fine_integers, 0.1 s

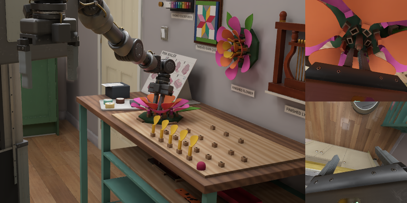R 505 -278 1261, 0 0 -100, 0 100 0, 110. L 25 792 907, 2 -33 -94, 100 4 0, 17. Base. Camera 1203 -893 1432, -57 79 -23, 81 59 2
50462,-27776,126071,-5,-31413,-1,11000,2480,79228,90673,19938,20725,-3367,1666,0,0,0

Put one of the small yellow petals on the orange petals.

50478,-27819,126049,-5,-31414,-8,11000,2503,79555,91553,19956,20743,-3339,1666,0,1,0
